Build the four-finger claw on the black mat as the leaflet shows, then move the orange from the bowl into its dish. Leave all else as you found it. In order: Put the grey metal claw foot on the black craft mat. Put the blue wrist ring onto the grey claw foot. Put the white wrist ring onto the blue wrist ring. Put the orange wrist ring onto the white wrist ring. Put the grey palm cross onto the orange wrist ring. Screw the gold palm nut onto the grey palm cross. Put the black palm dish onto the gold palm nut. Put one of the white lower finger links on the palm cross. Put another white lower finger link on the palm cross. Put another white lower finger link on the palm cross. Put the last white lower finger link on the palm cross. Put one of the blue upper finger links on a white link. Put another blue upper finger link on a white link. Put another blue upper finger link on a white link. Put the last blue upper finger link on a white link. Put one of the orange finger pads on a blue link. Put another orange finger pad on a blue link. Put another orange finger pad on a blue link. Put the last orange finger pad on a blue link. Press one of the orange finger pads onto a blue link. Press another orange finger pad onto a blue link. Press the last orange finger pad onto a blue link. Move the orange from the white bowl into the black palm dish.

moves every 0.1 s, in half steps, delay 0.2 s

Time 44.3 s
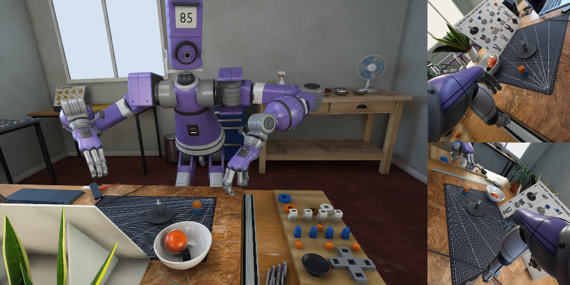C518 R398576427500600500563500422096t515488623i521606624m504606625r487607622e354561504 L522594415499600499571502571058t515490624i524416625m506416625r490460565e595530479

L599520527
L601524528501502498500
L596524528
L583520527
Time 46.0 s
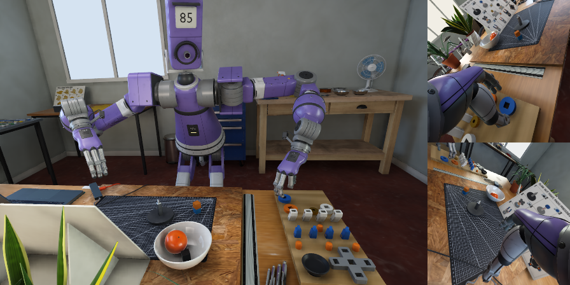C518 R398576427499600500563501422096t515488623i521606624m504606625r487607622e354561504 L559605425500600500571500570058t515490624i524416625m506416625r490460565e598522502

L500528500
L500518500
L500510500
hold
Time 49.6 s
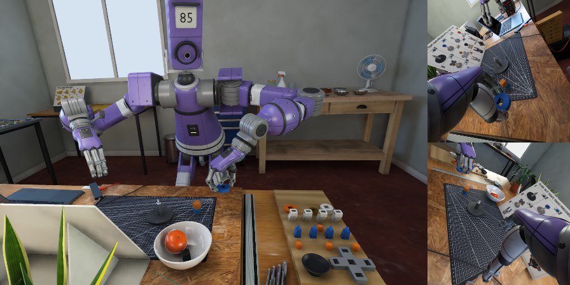C518 R398576427499600500563501422096t515488623i521606624m504606625r487607622e354560504 L498592416500600501597500525037t515480624i524428625m507428625r490457556e583536454

L400492484500524500500
L397496485500526500500e413508425
L398500483499526502500e411504433
L403502483499524502500
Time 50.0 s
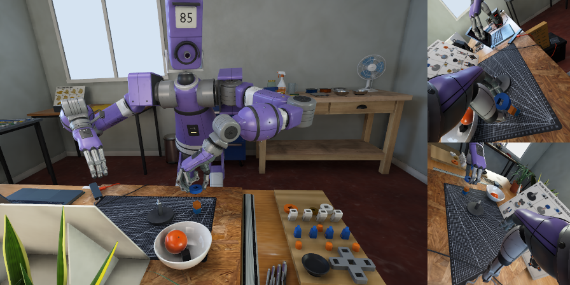C518 R398576427499600500563501422096t515488623i521606624m504606625r487607622e354560504 L476590413500600501600500506037t515480624i524428625m507428625r490457556e566539437

L419506487499520502500
L436508489499516502500
L458508494497510501500
L478508495498504499500
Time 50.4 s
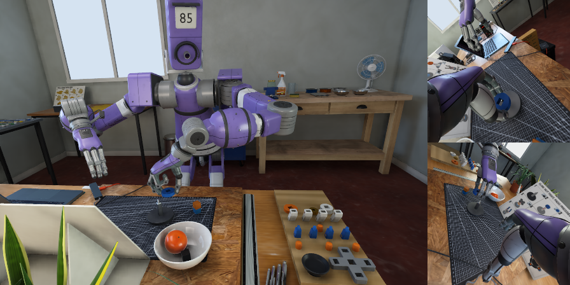C518 R398576427499600500563501422096t515488623i521606624m504606625r487607622e354561504 L456591410500600501599500488037t515480624i524428625m507428625r490457556e548541427

L492506498500502500500
hold
hold
L501500498500496500500
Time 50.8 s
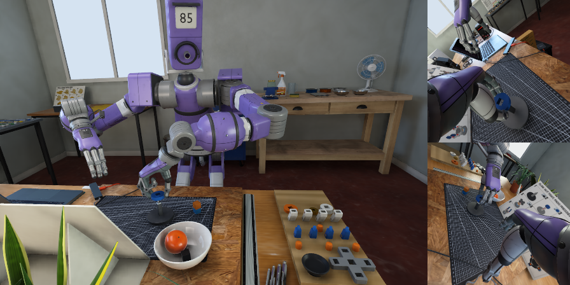C518 R398576427499600500563501422096t515488623i521606624m504606625r487607622e354561504 L451593409500600501599500484037t515480624i524428625m507428625r490457556e544542426

L499502497502494501500
L499508497503492499500
L501512498503488499500
L500518500503492499500
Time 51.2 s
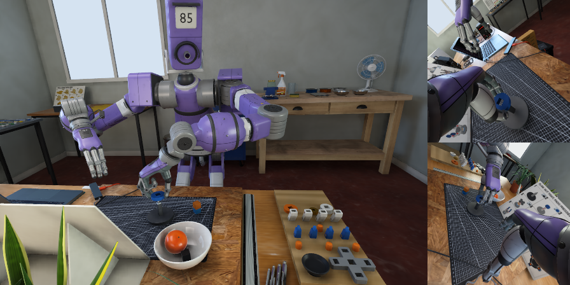C518 R398576427499600500563501422096t515488623i521606624m504606625r487607622e354561504 L451593409500600501599501487037t515480624i524428625m507428625r490457556e544543426

L500524500503496499500
L500528500
L500532500
L500534500
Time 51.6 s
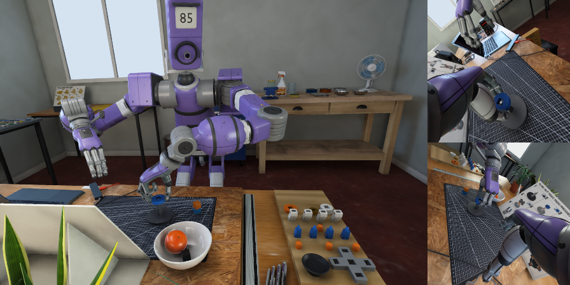C518 R398576427499600500563501422096t515488623i521606624m504606625r487607622e354561504 L451598408500600503600500493037t515480624i524428625m507428625r490457556e544545427

L500536500e498512504
L500534500e498508504
L500526500
L500518500
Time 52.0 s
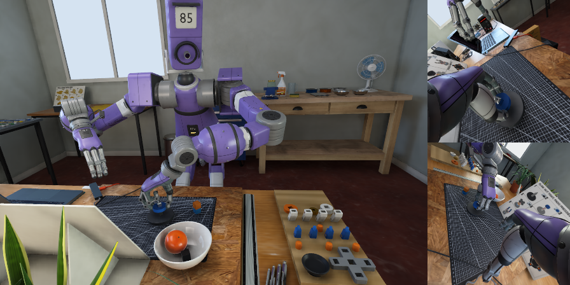C518 R398576427499600500563501422096t515488623i521606624m504606625r487607622e354560504 L451605408500600504600500493037t515480624i524428625m507428625r490457556e544548428

L500510500
L500504500
hold
hold
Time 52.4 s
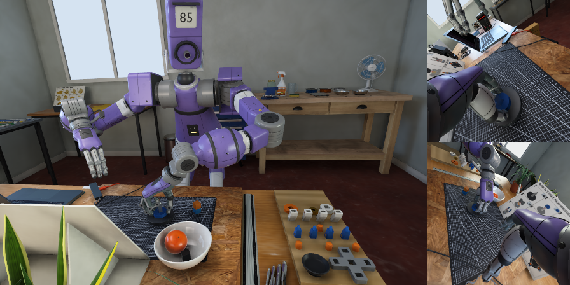C518 R398576427499600500563501422096t515488623i521606624m504606625r487607622e354560504 L451609408500600503600500493037t515480624i524428625m507428625r490457556e543549428

Lt500491499i500504500m500504500
Lt500497500i500501500m500501500
Lt500501500i500499500m500499500
Lt500501500
Lt500502500i500498500m500498500
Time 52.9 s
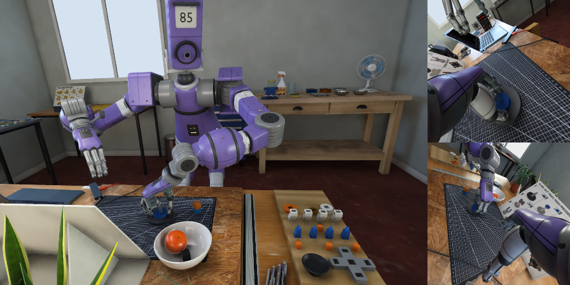C518 R398576427499600500563501422096t515488623i521606624m504606625r487607622e354560504 L451609408500600503600500493039t515481625i524428626m507427625r490457556e543549428

Lt500502500i500497500m500497500
Lt500506500i500494500m500494500r500501501
Li500494500m500492500r500501505
Lt500503500r500502506
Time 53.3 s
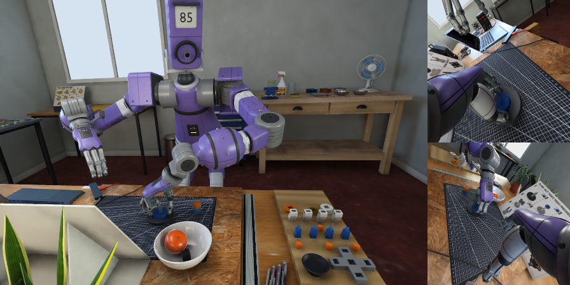C518 R398576427499600500563501422096t515488623i521606624m504606625r487607622e354560504 L451609408500600503600500493045t515484625i524424625m507424625r490458557e543549428

Lr500502506
Lm500498501r500501505
hold
Lm499499501
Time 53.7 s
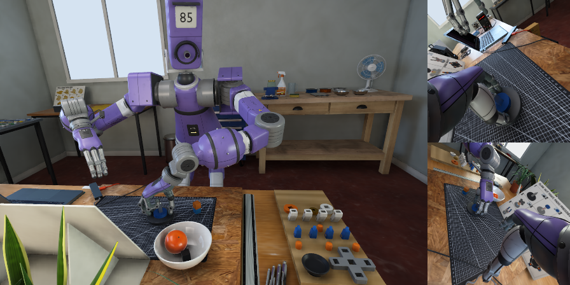C518 R398576427499600500563501422096t515488623i521606624m504606625r487607622e354560504 L451609408500600503600500493053t515487625i524420625m507418625r490460564e543549428

L500498500
L500492500
L500478500
L500464500m501501500
L507448499500496500500
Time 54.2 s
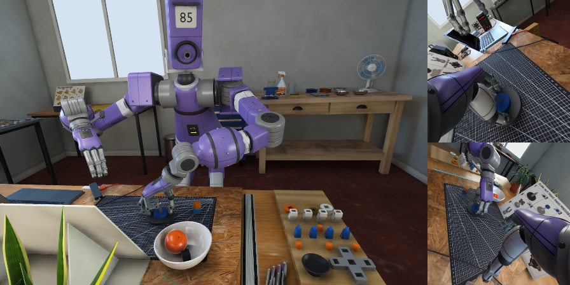C518 R398576427499600500563501422096t515488623i521606624m504606625r487607622e354560504 L451607409500600503600500493054t515487625i524420625m506418626r490460565e544548428

L516440499500492500500
L536442501500484500500
L556454500501474498500
L579470500499462497500e579468534
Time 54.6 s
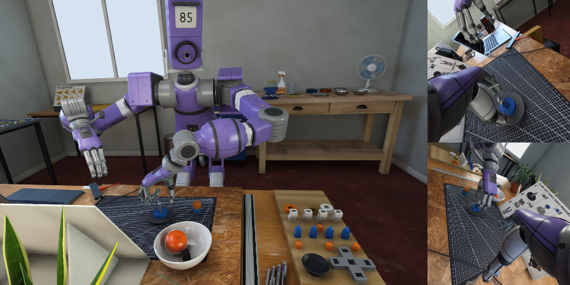C518 R398576427499600500563500422096t515488623i521606624m504606625r487607622e354560504 L454596408500600503600500497053t515487625i524420625m507418626r490460565e549543428

L597482501498454499500e591472550
L605492503500452500500e594480562
L606496501501450498500
L604498500501450498500
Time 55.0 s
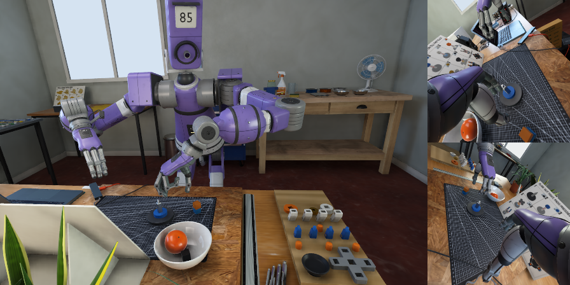C518 R398576427500600500563500422096t515488623i521606624m504606625r487607622e354561504 L472590408500600502596499528053t515487625i524420625m507418626r490460565e569537439

L606502501499450497500
L607504502499450497500
L607504502501450498500
L606504499501450498500
